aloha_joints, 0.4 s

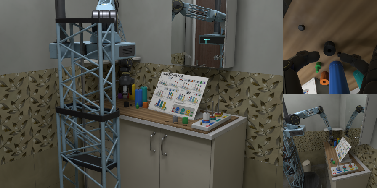R joints -39 70 -15 92 39 23 -36, 653 313 936, -1 0 -100, 84 54 -1, 48, tips 0 -37 157, 30 119 162, 0 34 160, -30 124 157. Torso joints 853. Base. Camera -1349 -1188 1493, 81 55 -20, 56 -83 0
[-0.677, 1.222, -0.260, 1.610, 0.672, 0.408, -0.621, 0.31, 0.000, -0.037, 0.157, 0.030, 0.119, 0.162, 0.000, 0.034, 0.160, -0.030, 0.124, 0.157, 0.853, 0.000, 0.000, 0.000]

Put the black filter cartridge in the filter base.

[-0.665, 1.264, -0.248, 1.579, 0.670, 0.395, -0.621, 0.32, 0.000, -0.037, 0.158, 0.030, 0.124, 0.157, 0.000, 0.035, 0.160, -0.030, 0.124, 0.157, 0.853, 0.000, 0.000, 0.000]
